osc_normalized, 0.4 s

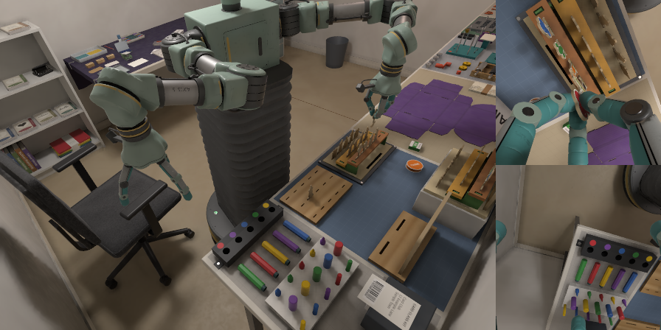R 429 -455 308, 0 0 -100, 0 100 0, 142, tips 0 -82 147, 71 41 147, -71 41 147. L 453 280 206, -5 -2 -100, -97 -23 5, 0, tips 0 9 146, 5 -4 146, -6 -4 146. Base. Camera 947 -486 781, -65 34 -68, 53 84 -9

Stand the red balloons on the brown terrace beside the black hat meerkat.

[0.000, 0.002, 0.001, 0.000, 0.000, 0.000, -1.00, 0.000, 0.000, 0.000, 0.000, 0.000, 0.000, 0.000, 0.000, 0.000, -0.030, 0.301, -0.120, 0.000, 0.000, 0.000, 0.92, 0.000, 0.000, 0.000, 0.000, 0.000, 0.000, 0.000, 0.000, 0.000, 0.000, 0.000, 0.000]
